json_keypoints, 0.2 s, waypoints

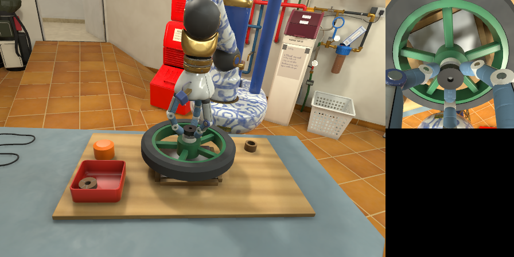R 560 -43 974, 0 0 -100, -60 -80 0, 32, tips 0 -24 146, 21 12 146, -21 13 146. Camera 1090 34 1277, -86 -12 -49, -18 98 9
{"arm": {"points": [559.8, -43.5, 1093.5, 575.4, -22.4, 973.5, 544.0, -64.4, 973.5], "thumb": [0.0, -23.9, 145.9], "index": [21.3, 11.5, 146.2], "middle": [-21.0, 12.6, 146.5]}}

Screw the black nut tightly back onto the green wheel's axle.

{"arm": {"points": [559.7, -43.8, 1093.0, 565.4, -12.0, 973.0, 553.8, -75.4, 973.0], "thumb": [0.0, -31.4, 145.9], "index": [27.3, 15.4, 146.2], "middle": [-27.6, 16.6, 146.5]}}
